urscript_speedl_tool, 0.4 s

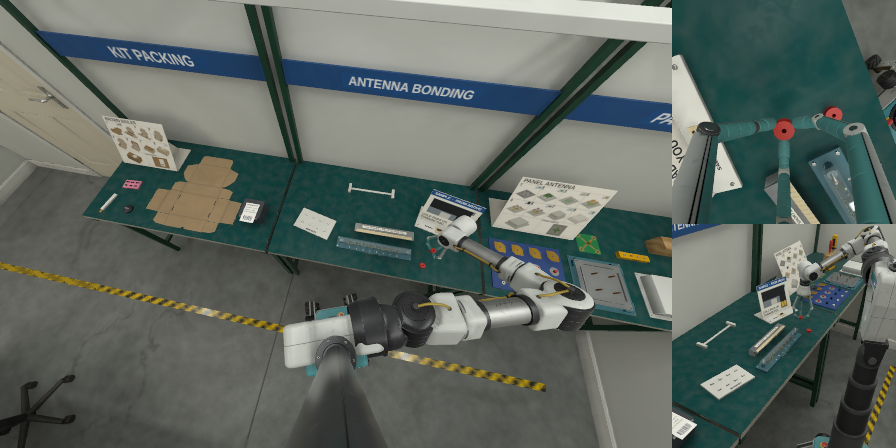R 490 1098 352, 0 100 0, -95 0 -32, 23, tips 0 -18 198, 16 9 199, -16 9 199. Base. Camera 1159, -1 91 42, 100 1 0

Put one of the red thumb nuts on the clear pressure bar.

speedl(in_tool([-0.071, 0.139, -0.035, 0.01, 0.00, -1.15]), a=5)
rq_move(243)
set_thumb([0.000, 0.000, 0.000])
set_index([0.000, 0.000, 0.000])
set_middle([0.000, 0.000, 0.000])
set_base([0.000, 0.000, 0.000])
